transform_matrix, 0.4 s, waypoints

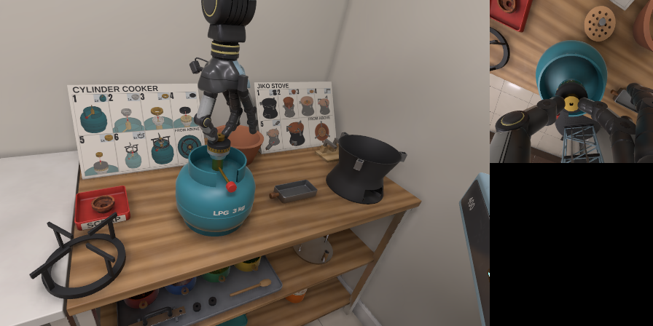R 699 0 269, 0 0 -100, -17 -99 0, 19, tips 0 -22 175, 30 95 176, 0 20 177, -30 95 176. Camera 363 493 552, 39 -76 -52, -85 -52 11
matrix: 0.986 -0.165 -0.001 0.699 -0.165 -0.986 0.003 0.000 -0.002 -0.003 -1.000 0.269; gripper: 0.019; thumb: 0.000 -0.022 0.175; index: 0.030 0.095 0.176; middle: 0.000 0.020 0.177; ring: -0.030 0.095 0.176

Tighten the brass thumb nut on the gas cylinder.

matrix: 0.882 -0.472 -0.001 0.701 -0.472 -0.882 0.003 0.000 -0.003 -0.002 -1.000 0.270; gripper: 0.004; thumb: 0.000 0.008 0.160; middle: 0.000 -0.026 0.149; ring: -0.030 0.096 0.176
